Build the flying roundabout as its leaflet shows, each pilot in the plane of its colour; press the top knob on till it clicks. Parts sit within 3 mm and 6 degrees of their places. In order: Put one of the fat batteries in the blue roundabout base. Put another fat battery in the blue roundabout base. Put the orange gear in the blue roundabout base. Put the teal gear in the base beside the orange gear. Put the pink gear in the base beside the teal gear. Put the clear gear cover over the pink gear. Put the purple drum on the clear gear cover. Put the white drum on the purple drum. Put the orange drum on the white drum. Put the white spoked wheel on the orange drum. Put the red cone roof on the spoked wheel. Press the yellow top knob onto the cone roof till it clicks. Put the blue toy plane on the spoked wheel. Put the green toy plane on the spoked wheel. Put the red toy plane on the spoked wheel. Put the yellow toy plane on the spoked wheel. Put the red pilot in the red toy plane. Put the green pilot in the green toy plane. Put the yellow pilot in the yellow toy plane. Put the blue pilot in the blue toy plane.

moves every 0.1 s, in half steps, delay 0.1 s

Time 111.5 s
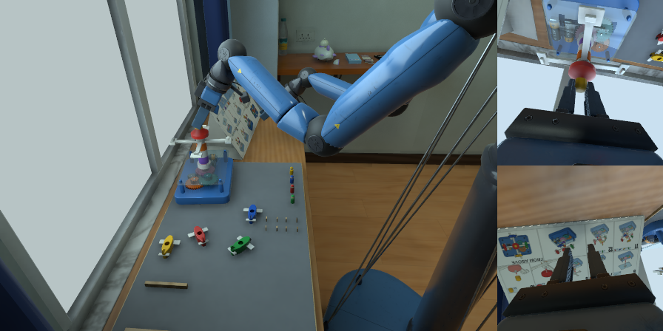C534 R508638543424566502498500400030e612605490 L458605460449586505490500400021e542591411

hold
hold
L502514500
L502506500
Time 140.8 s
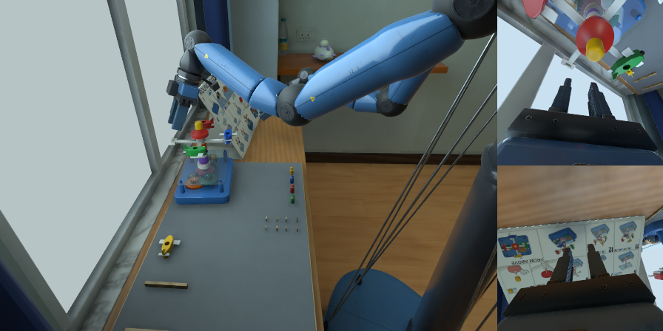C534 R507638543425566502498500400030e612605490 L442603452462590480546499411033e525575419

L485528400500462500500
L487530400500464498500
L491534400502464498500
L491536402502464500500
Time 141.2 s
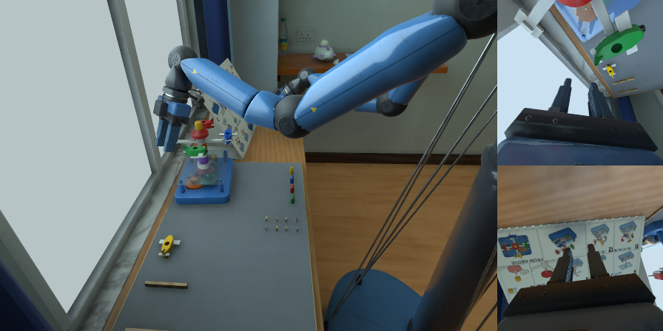C534 R507638543425566502498500400030e612605490 L438610427471591470571500430033e523579407

L493538404500464500500
L497544406500464500500
L503554416500464500500
L510564428500464500500
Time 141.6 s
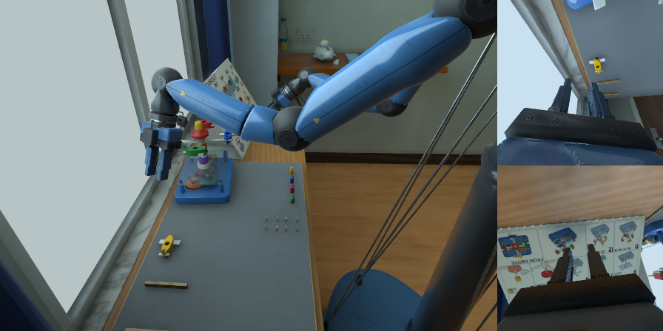C534 R507638543425566502498500400030e612605490 L437618409479591465586500449033e522581401

L514568438498464500500
L516570444498464500500
L516570452498468502500
L514564460498474502500
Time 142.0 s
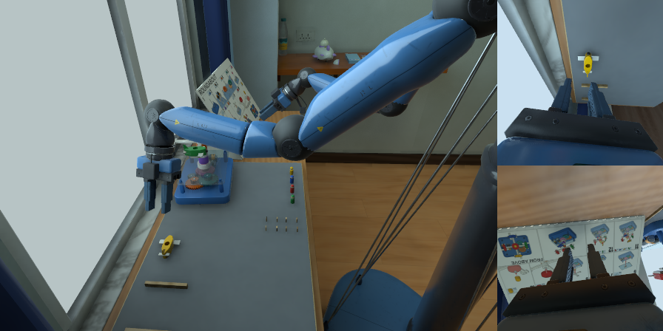C534 R507638543425566502498500400030e612605490 L440635393491591459598500478033e522583394

L510548474500482500500
L504530486500492500500
L500514496500498500500
L500504500
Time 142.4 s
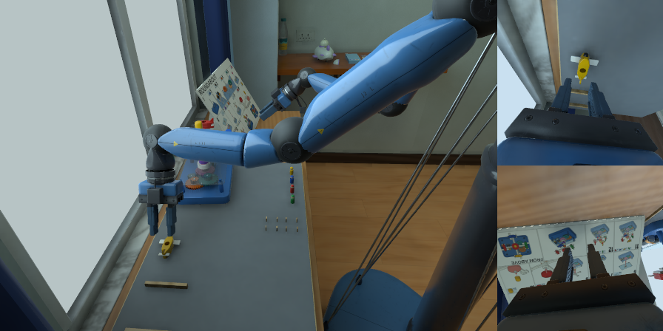C534 R507638543425566502498500400030e612605490 L441645388496591458599500489033e521583393

hold
hold
L502510500500498500500
L504526498
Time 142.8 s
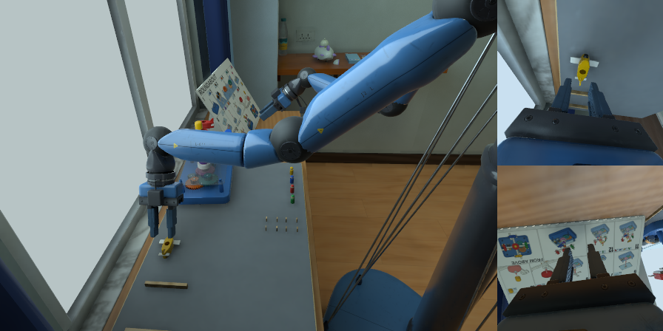C534 R507638543425566502498500400030e612605490 L441646388496591458600500490033e520583393

L502534498500498500500
L500536500
L500532500
L502526500500500500466
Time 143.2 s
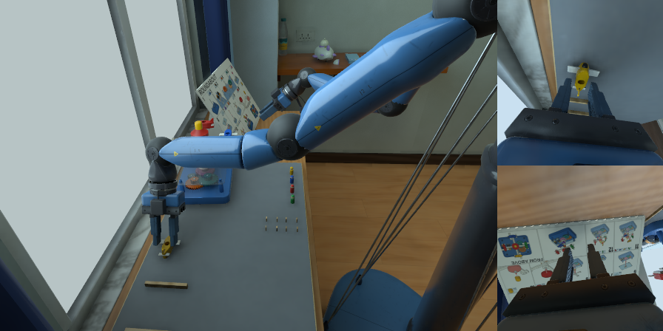C534 R507638543425566502498500400030e612605490 L442653387497591458600500491033e519581393

L502514500
L500506500
hold
hold
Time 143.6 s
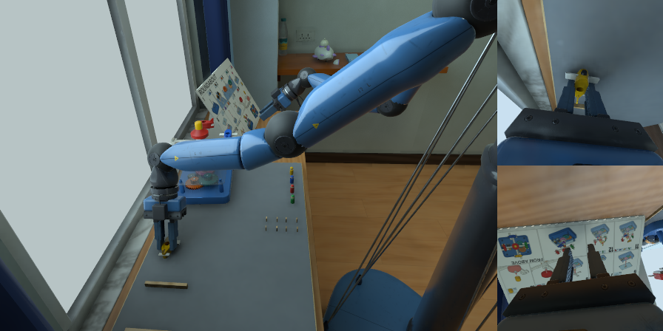C534 R507638543425566502498500400030e612605490 L442656387497591458600500491021e518580393

hold
L500482500
L500464502500504500500
L498452508502516500500
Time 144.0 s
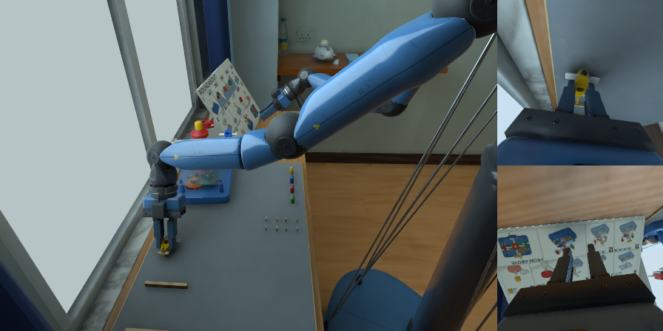C534 R507638543425566502498500400030e612605490 L441654387496591458600500491021e518580393

L498448512502528500500
L498452516502534500500
L496460516502536500500
L496464518502536498500
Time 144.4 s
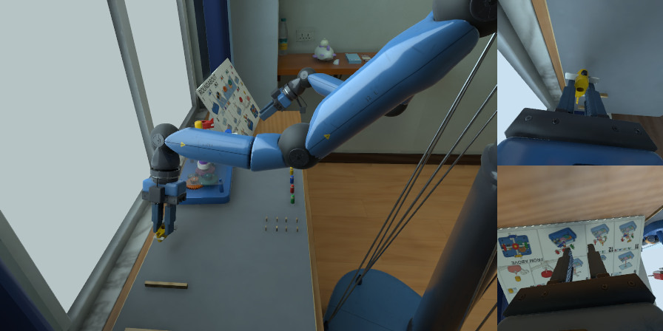C534 R507638543425566502498500400030e612605490 L441643390487591461595500470021e525586392

L496466518502536498500
L494468518502538498500
L496470518502538498500
L496470520502536498500
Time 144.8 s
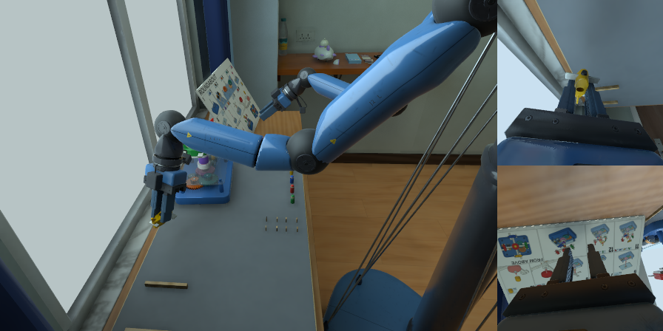C534 R507638543425566502498500400030e612605490 L440636394478592468583500444021e529590392

L496472524502536498500
L496474524500538500500
L496476526500538500500
L496476528500536500500
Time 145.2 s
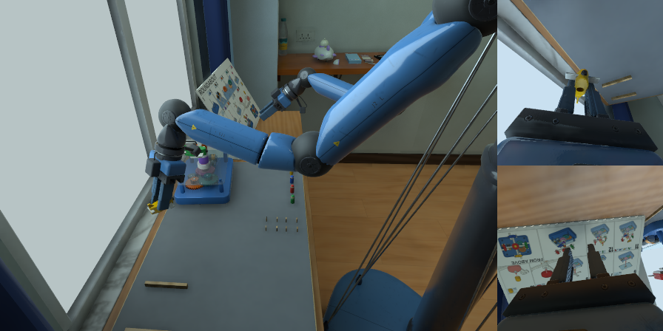C534 R507638543425566502498500400030e612605490 L439630400471593476563500423021e531591392

L494476530502536500500
L494478530502536500500
L496480532500538500500
L496480534500538500500
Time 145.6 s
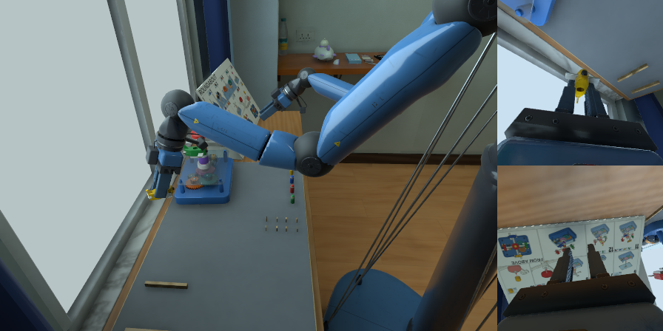C534 R507638543425566502498500400030e612605490 L438624407465593487536500407021e532592392

L496480536500536500500
L496480536500536500500
L496484536500536500500
L496484538500538502500
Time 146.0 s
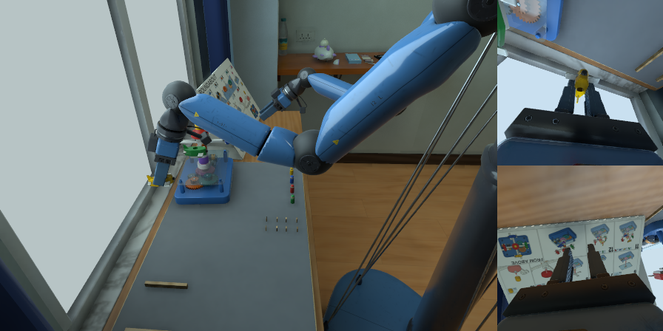C534 R507638543425566502498500400030e612605490 L437621414463593495512500401021e531591393

L496484538500538502500
L496484538500536502500
L496482538502536500500
L496482538502538500500
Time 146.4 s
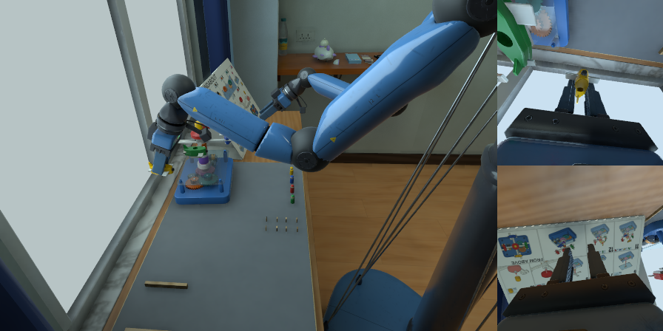C534 R507638543425566502498500400030e612605490 L436617423462592506483500401021e530590395

L496484538500538502500
L498486538500536502500
L498484538502536500500
L498484538502538500500
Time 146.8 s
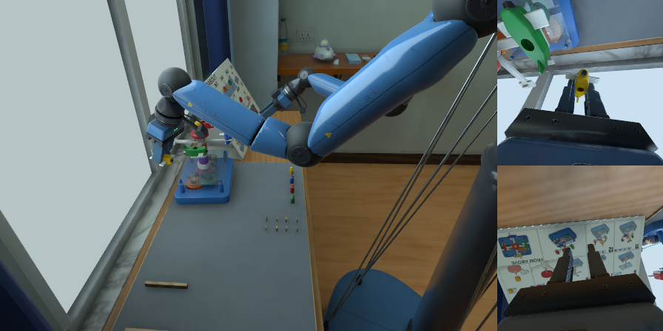C534 R507638543425566502498500400030e612605490 L435614431465592517456500410021e528588396

L498486536500538502500
L500486536500536502500
L502490536500536500500
L502490538502538500500
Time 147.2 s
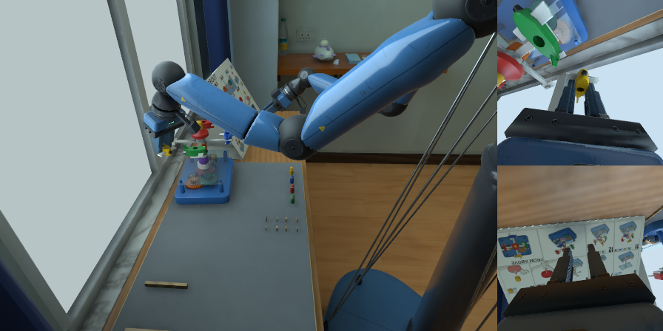C534 R507638543425566502498500400030e612605490 L435611440470592527432500426021e524584398

L502492538502538500500
L502492536502536502500
L504492534502536502500
L504492534502536500500
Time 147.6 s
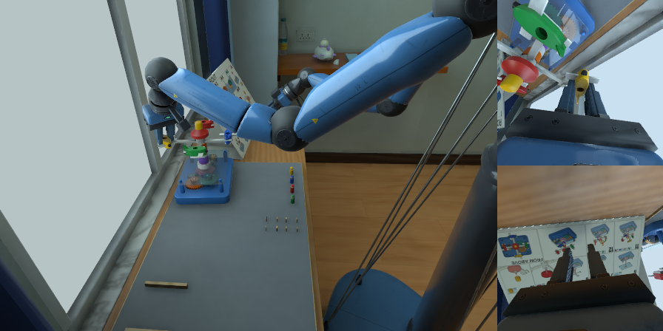C534 R507638543425566502498500400030e612605490 L436610448479591535414500449021e520580400

L504492534500538500500
L504494534500538500500
L506496534502536500500
L506498534502536500500
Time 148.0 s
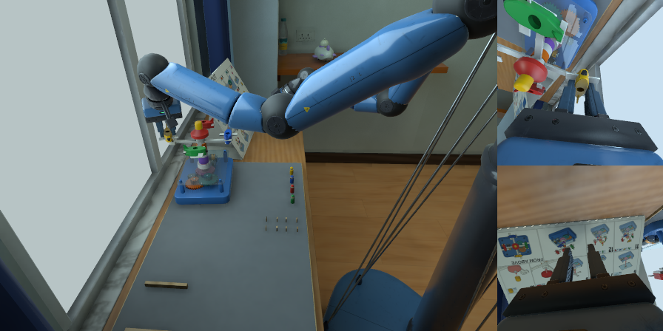C534 R507638543425566502498500400030e612605490 L437608455490591540403500475021e516574403

L504502532502536500500
L504506524502526500500
L504510514502516502500
L502508506500508502500
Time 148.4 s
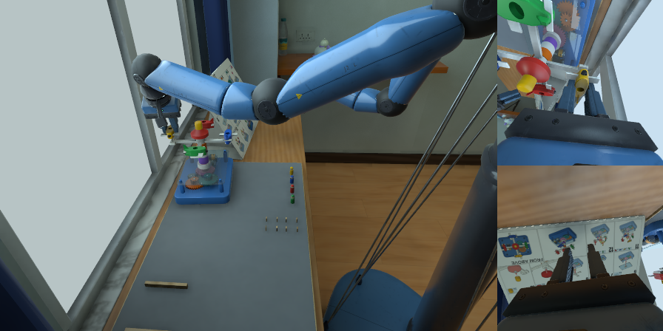C534 R507638543425566502498500400030e612605490 L438610462499590543400500498021e511567406

hold
hold
hold
L500508500502502500500
L498516500
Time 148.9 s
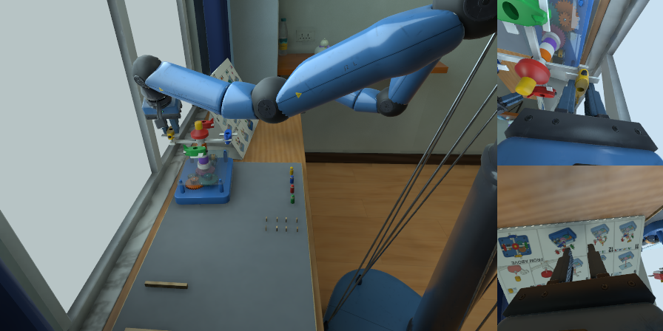C534 R507638543425566502498500400030e612605490 L438610462500590543400500500021e511566406

L498518500502502500500
L500514500
L502512500
L502510500
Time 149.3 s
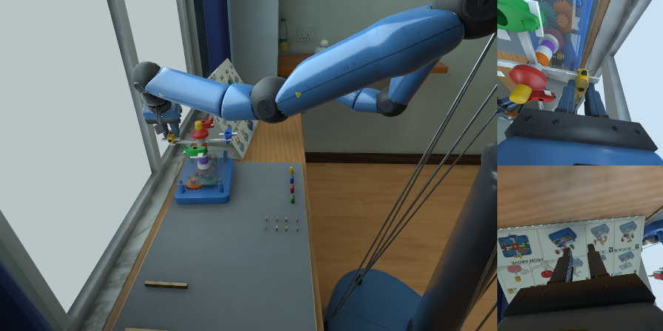C534 R507638543425566502498500400030e612605490 L437614462501590544400500502021e511566406

L500506500
hold
L500500500
hold
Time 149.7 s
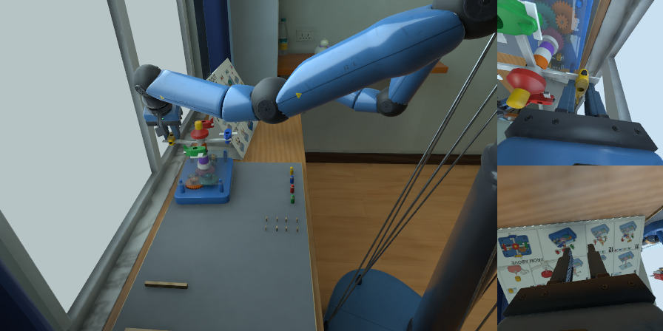C534 R507638543425566502498500400030e612605490 L437615462500590544400500502021e511566406

hold
hold
hold
L502500500
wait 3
L500498500500500500510
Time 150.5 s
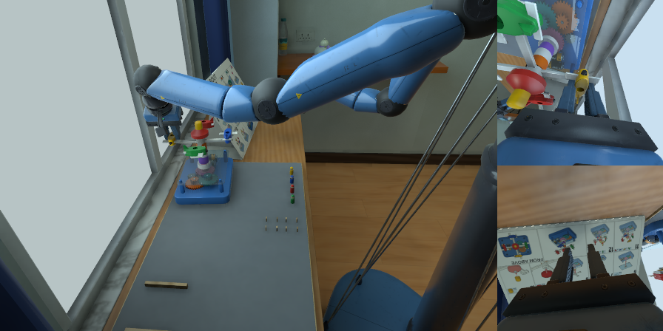C534 R507638543425566502498500400030e612605490 L438615462500590544400500502021e511566406

L500498500500500500508
hold
hold
hold
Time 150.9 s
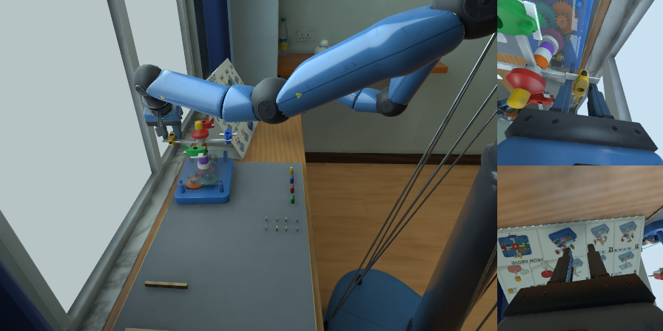C534 R507638543425566502498500400030e612605490 L438615462500590544400500502030e511566406

hold
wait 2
L502480500
L504460498500498500500
L514448494500490500500
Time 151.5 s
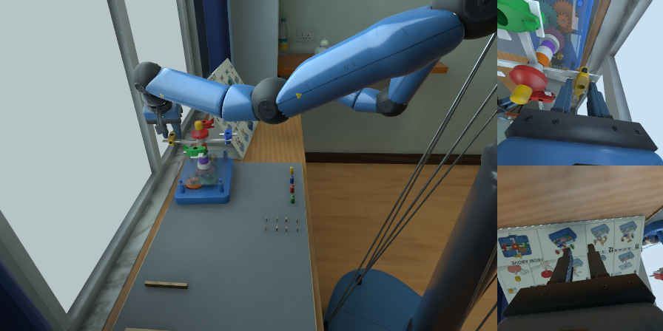C534 R507638543425566502498500400030e612605490 L438612462500590544400499502029e511566406

L528444490502480500494
L540448484504472500500
L550458480504466500500
L558468478502462500500
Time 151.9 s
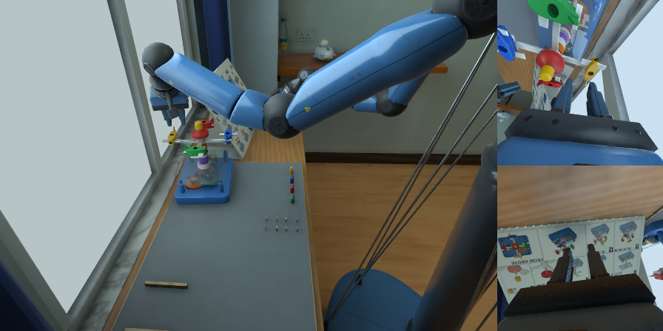C534 R507638543425566502498500400030e612605490 L444601459492589545401499485024e517574404

L564480478500462498500
L576498477498464496500
L588512477496464496500
L594522479496464498500
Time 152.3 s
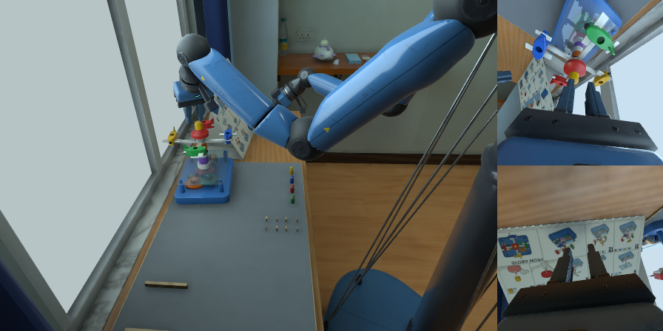C534 R507638543425566502498500400030e612605490 L460598454481589541410500457023e529587402

L596530481498464498500
L594540483498462496500
L590546485498462496500
L584552489498464498500
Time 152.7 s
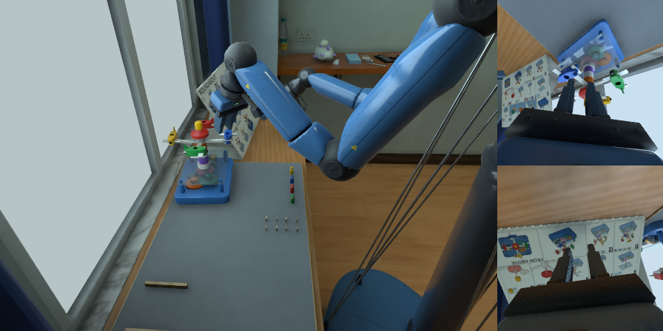C534 R507638543425566502498500400030e612605490 L482606450471590531428500431023e553602396

L580556489498464498500
L578558489498464496500
L578560489498464496500
L578560491498462498500
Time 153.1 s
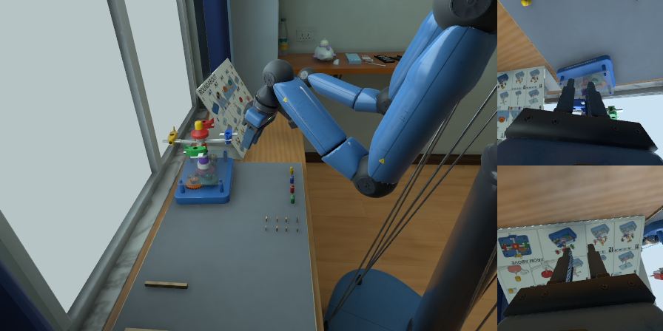C534 R507638543425566502498500400030e612605490 L498617448466591522447500415023e566606391

L578562491498462498500
L578564489500464496500
L574564492500464496500
L566562492500468496500
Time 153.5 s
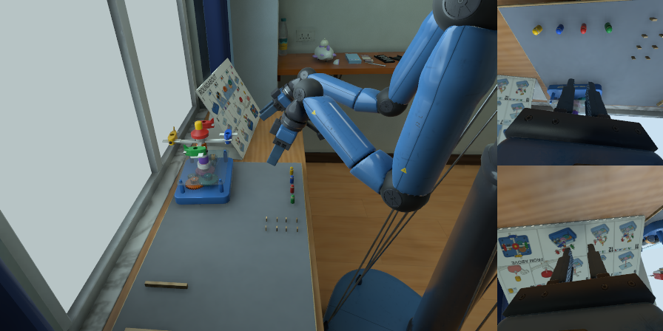C534 R507638543425566502498500400030e612605490 L515631446462592511473500404023e579609381

L556556494500474498500
L538544494500482498500
L522528498500490498500
L510514500
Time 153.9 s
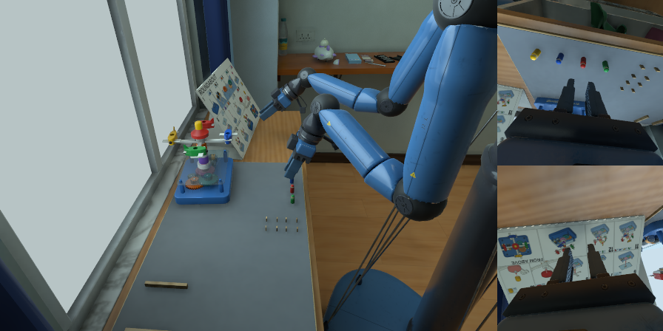C534 R507638543425566502498500400030e612605490 L526643444462593503491500400023e584609374

hold
hold
hold
hold
L496512498
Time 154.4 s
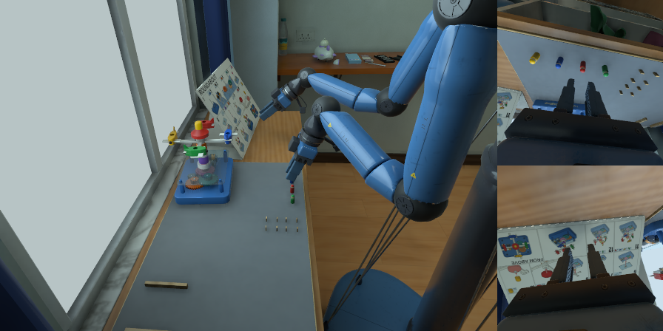C534 R507638543425566502498500400030e612605490 L526643445463593503491500400023e584609374

L494526498
L496536498
L498538498
L500534500
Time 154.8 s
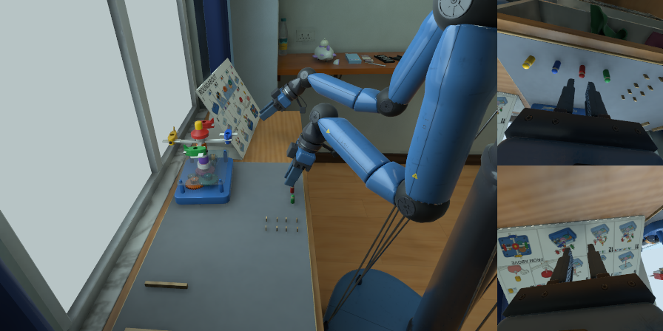C534 R507638543425566502498500400030e612605490 L525651444463593503491500400023e585609373

L500526500500500500476
L500514500
L500506500
hold
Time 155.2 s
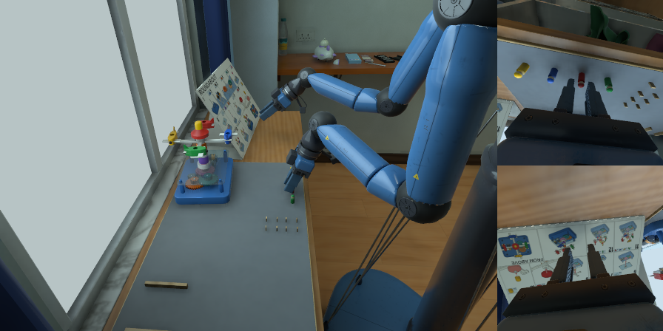C534 R507638543425566502498500400030e612605490 L525654444463593503491500400023e585609373

hold
hold
hold
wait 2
L500482500
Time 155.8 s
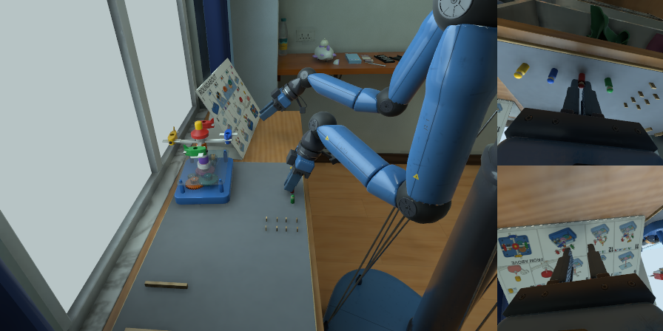C534 R507638543425566502498500400030e612605490 L525655444463593503491500400011e585609373

L498462502
L482446512
L464434524
L450430534
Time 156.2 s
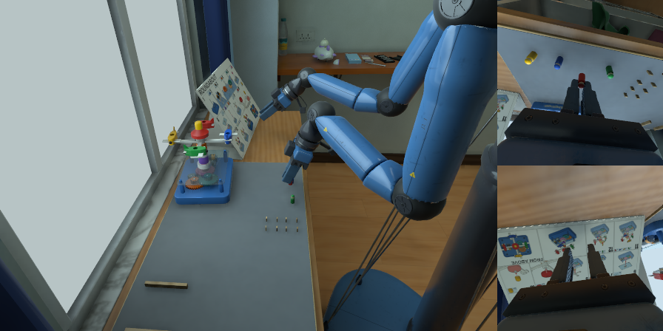C534 R508638543425566502498500400030e612605490 L521643447463593503491500400011e582609378

L442432540
L438434542
L438436542
L436438542500500502500
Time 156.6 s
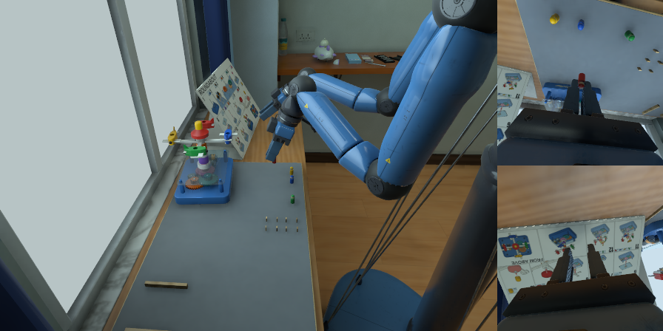C534 R507638543425566502498500400030e612605490 L510630455463593503491500400011e574607390

L436436542
L436438542
L434440542
L430440542
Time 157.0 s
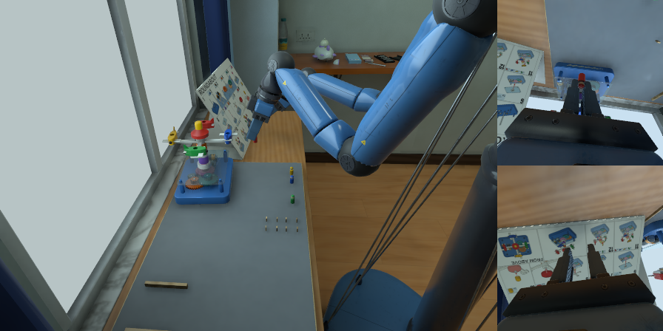C534 R507638543425566502498500400030e612605490 L495617465462593503491500400011e562602405

L428444540
L424450537
L420454533
L414466531
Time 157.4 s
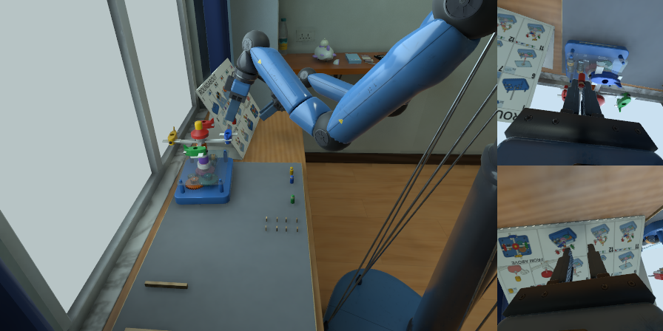C534 R507638543425566502498500400030e612605490 L479605473462593503491499400011e548592417

L412480531
L418496529
L432508526502500500500
L456516518
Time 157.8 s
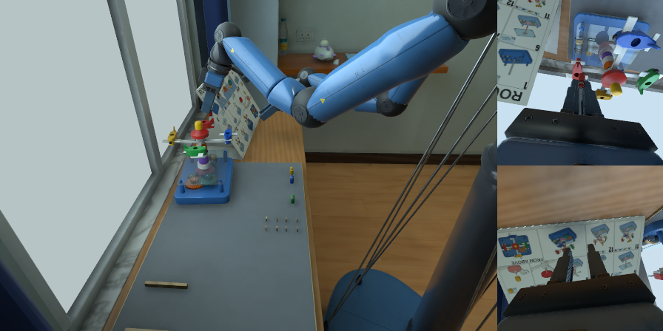C534 R507638543425566502498500400030e612605490 L460602480463593503491499400011e536579425

L480518508
L496512502
L502504500500500500500
hold
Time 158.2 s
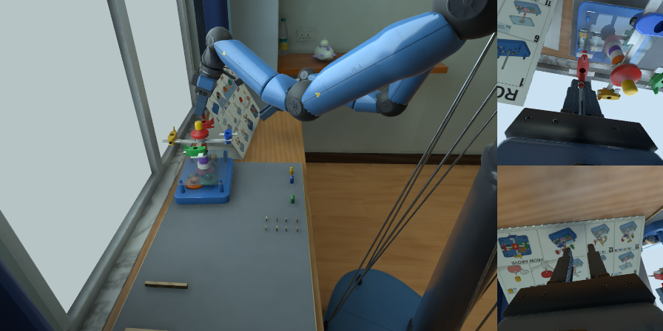C534 R507638543425566502498500400030e612605490 L456605482463593503491500400011e532575426

L500500500
hold
L500498500
hold
L502502498
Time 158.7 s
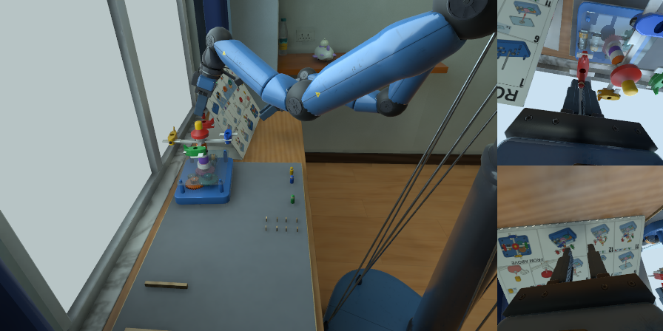C534 R507638543425566502498500400030e612605490 L456605482463593503491500400011e532575426

L502508498
L500510500
L500510500
hold
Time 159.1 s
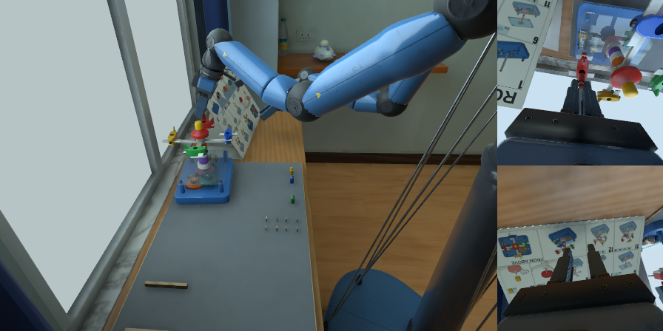C534 R507638543425566502498500400030e612605490 L456606482463593503491500400011e532576426

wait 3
L500498500500500500510
L500498500500500500509
hold
hold
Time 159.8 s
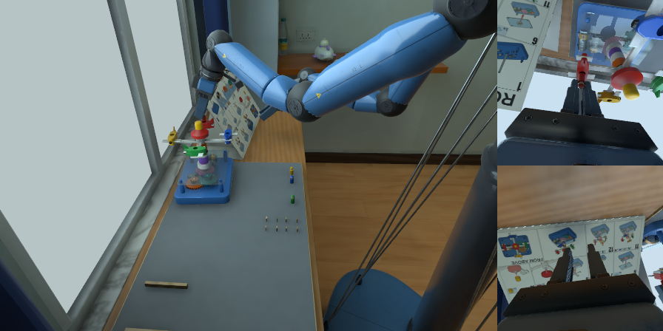C534 R507638543425566502498500400030e612605490 L456607482463593503491500400011e533576426

hold
hold
hold
hold
L502484500
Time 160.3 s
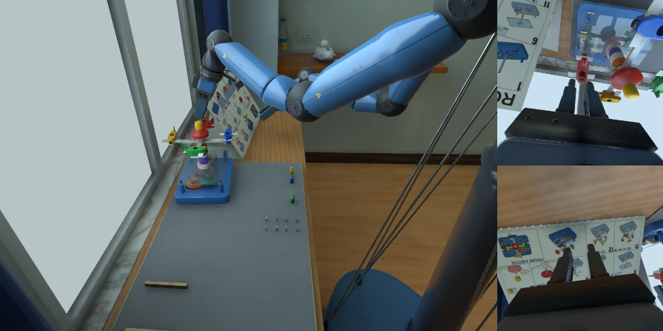C534 R507638543425566502498500400030e612605490 L456607482463593503491500400020e533576426

L506470496
L524470486
L546482472500502502504
L566496460500504504500
